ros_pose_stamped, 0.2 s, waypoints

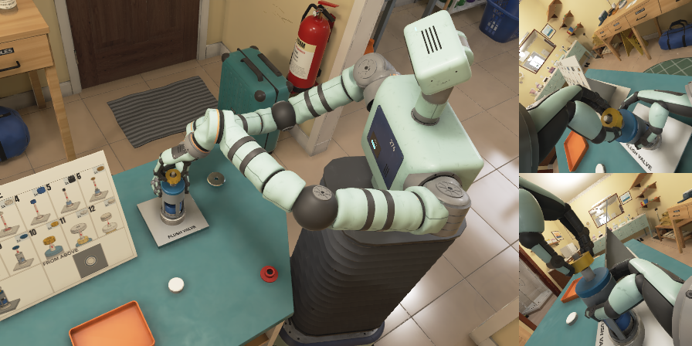R 628 -2 125, -4 97 -26, 100 4 0, 53, tips 13 5 105, 18 70 106, 3 71 105. L 628 -2 192, 0 -1 -100, -100 -5 0, 31, tips 13 -16 104, 18 -60 105, 4 -60 105. Base. Camera 667 737 1105, -21 -61 -76, -98 16 15
right_pose: {position: {x: 0.6282, y: -0.0023, z: 0.1252}, orientation: {x: -0.547, y: -0.574, z: -0.422, w: 0.440}}
right_gripper: {position: 0.0525}
right_thumb: {thumb_x: 0.0130, thumb_y: 0.0054, thumb_z: 0.1047}
right_index: {index_x: 0.0176, index_y: 0.0702, index_z: 0.1058}
right_middle: {middle_x: 0.0030, middle_y: 0.0710, middle_z: 0.1054}
left_pose: {position: {x: 0.6277, y: -0.0018, z: 0.1920}, orientation: {x: 0.723, y: -0.691, z: 0.003, w: 0.001}}
left_gripper: {position: 0.0309}
left_thumb: {thumb_x: 0.0129, thumb_y: -0.0163, thumb_z: 0.1042}
left_index: {index_x: 0.0180, index_y: -0.0599, index_z: 0.1053}
left_middle: {middle_x: 0.0036, middle_y: -0.0595, middle_z: 0.1055}
base: {forward: 0.0000, left: 0.0000, turn_left: 0.000}

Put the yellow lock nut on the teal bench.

right_pose: {position: {x: 0.6281, y: -0.0024, z: 0.1251}, orientation: {x: -0.548, y: -0.573, z: -0.421, w: 0.440}}
right_gripper: {position: 0.0376}
right_thumb: {thumb_x: 0.0145, thumb_y: 0.0234, thumb_z: 0.1037}
right_index: {index_x: 0.0177, index_y: 0.0602, index_z: 0.1043}
right_middle: {middle_x: 0.0031, middle_y: 0.0640, middle_z: 0.1044}
left_pose: {position: {x: 0.6271, y: -0.0021, z: 0.2134}, orientation: {x: 0.723, y: -0.691, z: 0.003, w: 0.000}}
left_gripper: {position: 0.0157}
left_thumb: {thumb_x: 0.0138, thumb_y: -0.0276, thumb_z: 0.1023}
left_index: {index_x: 0.0176, index_y: -0.0527, index_z: 0.1039}
left_middle: {middle_x: 0.0038, middle_y: -0.0554, middle_z: 0.1045}
